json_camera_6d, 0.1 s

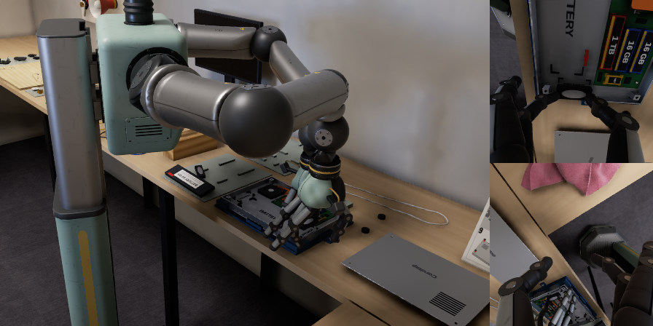R 149 154 1036, -2 91 41, -96 9 -26, 59, tips 0 -39 145, 23 102 129, 0 38 146, -23 103 129. L 165 142 1329, -1 91 41, 74 -27 62, 40, tips 0 31 144, 23 -82 143, 0 -27 146, -23 -91 138. Base. Camera 1532, 2 -91 -42
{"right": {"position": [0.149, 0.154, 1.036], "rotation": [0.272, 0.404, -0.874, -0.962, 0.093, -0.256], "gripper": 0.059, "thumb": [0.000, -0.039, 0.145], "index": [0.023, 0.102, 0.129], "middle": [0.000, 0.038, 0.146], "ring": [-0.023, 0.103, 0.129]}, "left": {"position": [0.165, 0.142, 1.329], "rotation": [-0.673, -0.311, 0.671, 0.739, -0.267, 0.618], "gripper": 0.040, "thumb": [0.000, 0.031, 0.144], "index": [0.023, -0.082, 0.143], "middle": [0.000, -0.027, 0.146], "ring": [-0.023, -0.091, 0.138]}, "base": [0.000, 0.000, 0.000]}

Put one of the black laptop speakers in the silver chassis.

{"right": {"position": [0.149, 0.153, 1.036], "rotation": [0.272, 0.402, -0.874, -0.962, 0.093, -0.256], "gripper": 0.061, "thumb": [0.000, -0.040, 0.145], "index": [0.023, 0.102, 0.129], "middle": [0.000, 0.038, 0.146], "ring": [-0.023, 0.102, 0.129]}, "left": {"position": [0.165, 0.150, 1.334], "rotation": [-0.673, -0.313, 0.670, 0.740, -0.273, 0.615], "gripper": 0.025, "thumb": [0.000, 0.029, 0.144], "index": [0.023, -0.082, 0.143], "middle": [0.000, -0.023, 0.145], "ring": [-0.023, -0.092, 0.138]}, "base": [0.000, 0.000, 0.000]}
